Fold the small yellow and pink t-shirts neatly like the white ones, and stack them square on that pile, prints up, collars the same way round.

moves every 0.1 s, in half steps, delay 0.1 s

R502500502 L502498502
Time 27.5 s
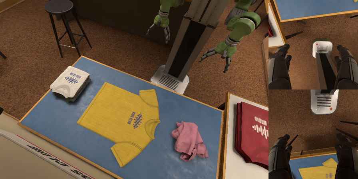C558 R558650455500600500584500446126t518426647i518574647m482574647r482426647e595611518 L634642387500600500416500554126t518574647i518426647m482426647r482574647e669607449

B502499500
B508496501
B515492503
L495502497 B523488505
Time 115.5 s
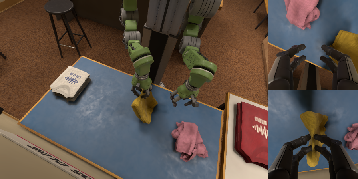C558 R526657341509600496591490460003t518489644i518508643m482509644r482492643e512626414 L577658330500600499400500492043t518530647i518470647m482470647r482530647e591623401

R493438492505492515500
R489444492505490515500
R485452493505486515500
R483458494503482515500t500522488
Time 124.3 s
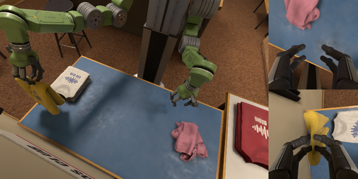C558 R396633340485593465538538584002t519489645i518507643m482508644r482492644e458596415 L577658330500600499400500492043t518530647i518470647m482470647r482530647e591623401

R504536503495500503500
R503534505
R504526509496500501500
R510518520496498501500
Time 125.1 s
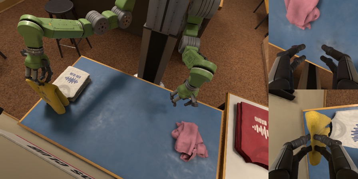C558 R400643347482590460537544582002t519489645i518507643m482508644r482492644e463609422 L577658330500600499400500492043t518530647i518470647m482470647r482530647e591623401

R520514543e520540531 Le498498498
R518516539498500500500
R517516536498500502500
R517516534498500502500
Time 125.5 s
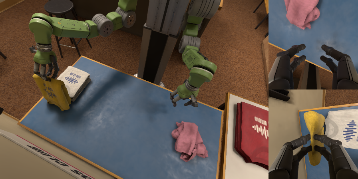C558 R403647355481589458537546581002t519489645i518507643m482508644r482492644e468617429 L577658330500600499400500492043t518530647i518470647m482470647r482530647e591623401

R517518534498500502500
R517518534
R515518534498500502500
R515518534496498501500
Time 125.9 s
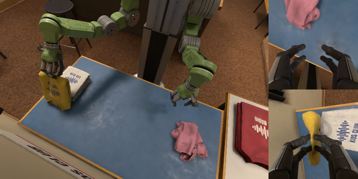C558 R407651362480588456536548580002t519489645i518507643m482508644r482492644e474623436 L577658330500600499400500492043t518530647i518470647m482470647r482530647e591623401

R515522534
R515520534498500500500
R516520532498500502500
R516522532498500502500r500531481
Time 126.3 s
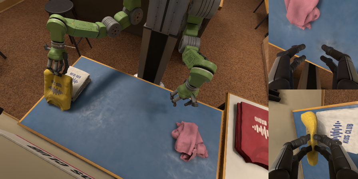C558 R410655369480587454536550579002t519489645i518507643m482508644r482492644e479628442 L577658330500600499400500492043t518530647i518470647m482470647r482530647e591623401

R516522532
R516522532498500500500
R514522532m500469481
R514522532498500502500
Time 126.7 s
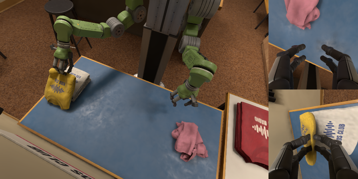C558 R413660376479586453536552578002t519489645i518507643m482508644r482492644e484632447 L577658330500600499400500492043t518530647i518470647m482470647r482530647e591623401

R514522532
R513520525
R511514517
R506506509
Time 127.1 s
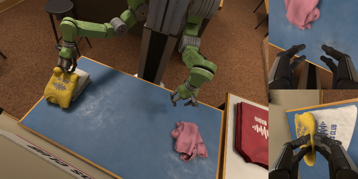C558 R415665381479585452535552577002t519489645i518507643m482508644r482492644e489635452 L577658330500600499400500492043t518530647i518470647m482470647r482530647e591623401

hold
hold
hold
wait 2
R503504507498500502500
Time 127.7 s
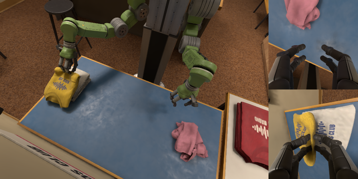C558 R415665382479585452535552578002t519489645i518507643m482508644r482492644e490635452 L577658330500600499400500492043t518530647i518470647m482470647r482530647e591623401

R505510513
R506514518e510516510 Le500498498
R508516520e511524508 Le500496500
R510520522e510526510
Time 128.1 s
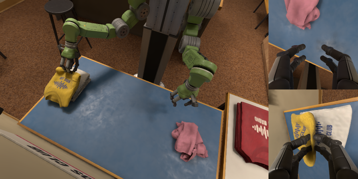C558 R416668384478585451535553577002t519489645i518507643m482508644r482492644e492637454 L577658330500600499400500492043t518530647i518470647m482470647r482530647e591623401

R510520522e512528511 Le500500498
R510518520e511526508
R510514520e511526508 Le500500498
R510514520e511522508
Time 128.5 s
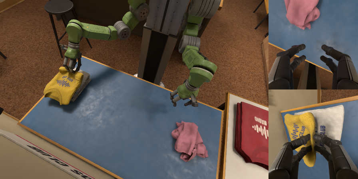C558 R418672388478585451535553577002t519489645i518507643m482508644r482492644e494643456 L577658330500600499400500492043t518530647i518470647m482470647r482530647e591623401

R508512520e511522508 Le500498498
R508514518e511518508
R508512518e511518508 Le500498500
R508512518e511516508
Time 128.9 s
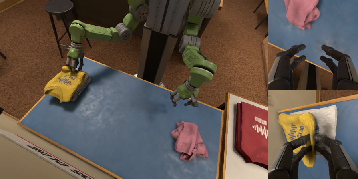C558 R420675392478585451535553577002t519489645i518507643m482508644r482492644e497647458 L577658330500600499400500492043t518530647i518470647m482470647r482530647e591623401

R508510518e511514506
R508510518e511516506 Le500500498
R509508516e509514506
R506506511e507510506
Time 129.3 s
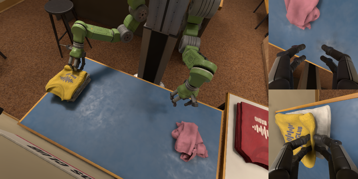C558 R421677396478585451535553577002t519489645i518507643m482508644r482492644e499651459 L577658330500600499400500492043t518530647i518470647m482470647r482530647e591623401

R504506509e505510503 Le500500498
R503502507
hold
R502500502
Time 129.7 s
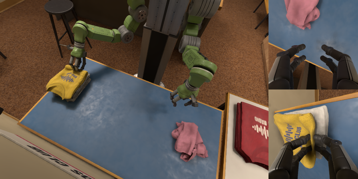C558 R422678397478585451535553577002t519489645i518507643m482508644r482492644e500652460 L577658330500600499400500492043t518530647i518470647m482470647r482530647e591623401

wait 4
R503500505
R506500509
R508500512502498500500
R506500511
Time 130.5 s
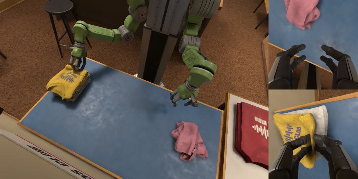C558 R422678398478585451535553577002t519489645i518507643m482508644r482492644e501653460 L577658330500600499400500492043t518530647i518470647m482470647r482530647e591623401

R506500509502500498500
R506500509
hold
hold
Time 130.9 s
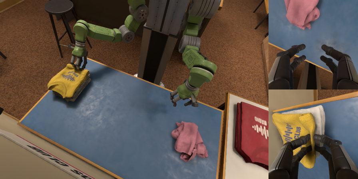C558 R424679400479585452535552578002t519489645i518507643m482508644r482492644e502652461 L577658330500600499400500492043t518530647i518470647m482470647r482530647e591623401

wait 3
R502498502
Rt499519490i500476486m500473484r500527484
R501498504t499517492i500479489m500476487r500524487
Rt499515493i500481491m500479489r500521489
Rt500508497i500491497m500489495r500511495
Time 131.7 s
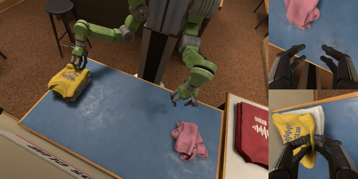C558 R424678400479585453535552578003t519489645i518507643m482508644r482492644e502652461 L577658330500600499400500492043t518530647i518470647m482470647r482530647e591623401

Rt500497501i500505502m500504501r500496501
R502498502t500494501i500510503m500509502r500490502
R502498502502500500500t500492501i500513502m500512502r500488502
Rt500492501i500511502m500511502r500488502
R502498502i500506501m500506501r500494501
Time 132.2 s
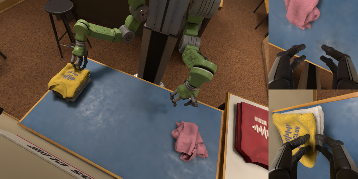C558 R424678400479586453535551578017t519483646i518516646m482516646r482484646e502652461 L577658330500600499400500492043t518530647i518470647m482470647r482530647e591623401

Rt500496500i500504500m500505500r500495500
Rt500496500i500504500m500504500r500496500
hold
R502498502i500502500m500502500
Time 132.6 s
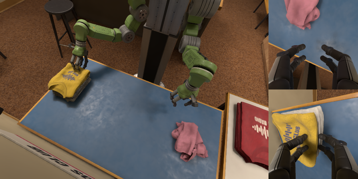C558 R424678400479586453535551578030t519477647i518523647m482523647r482477647e502652461 L577658330500600499400500492043t518530647i518470647m482470647r482530647e591623401

hold
hold
hold
R503490507502500498500i500501500m500501500r500499500
R506482511t500498500i500502500m500503500r500498500
